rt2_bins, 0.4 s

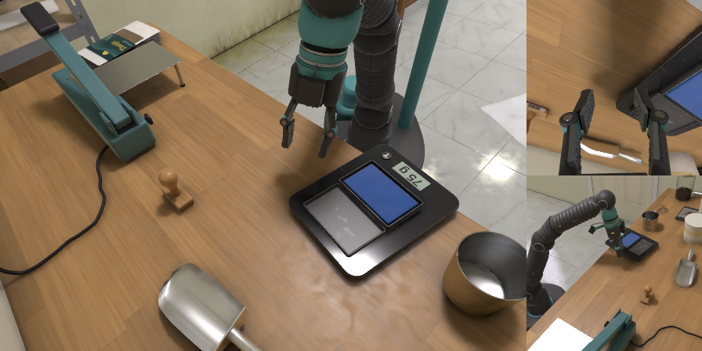R 563 -225 976, 18 -17 -97, 29 95 -11, 48. Camera 955 -225 1376, -63 -12 -77, -6 99 -11

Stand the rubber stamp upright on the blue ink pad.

0 137 50 136 123 90 70 1
